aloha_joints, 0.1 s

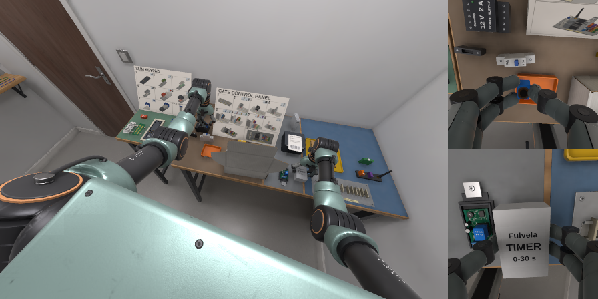R joints 34 0 54 -1 -87 83, 591 -235 966, 0 0 -100, 12 -99 0, 47, tips 0 -32 145, 12 32 146, -12 32 146. L joints 48 9 47 6 -95 90, 644 328 1069, 0 0 -100, 12 -99 0, 8, tips 0 13 145, 12 -12 145, -12 -12 146. Torso joints 945. Base. Camera 122 25 1695, 52 20 -83, 35 -94 0
[0.844, 0.163, 0.812, 0.109, -1.661, 1.576, 0.06, 0.000, 0.013, 0.145, 0.012, -0.012, 0.145, -0.012, -0.012, 0.146, 0.587, -0.007, 0.946, -0.010, -1.527, 1.451, 0.38, 0.000, -0.032, 0.145, 0.012, 0.032, 0.146, -0.012, 0.032, 0.146, 0.945, 0.000, 0.000, 0.000]

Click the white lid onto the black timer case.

[0.846, 0.164, 0.808, 0.108, -1.659, 1.576, 0.00, 0.000, -0.012, 0.132, 0.012, 0.010, 0.134, -0.012, 0.013, 0.132, 0.576, -0.074, 0.975, -0.058, -1.550, 1.486, 0.26, 0.000, 0.001, 0.133, 0.012, 0.006, 0.138, -0.012, 0.006, 0.139, 0.945, 0.000, 0.000, 0.000]
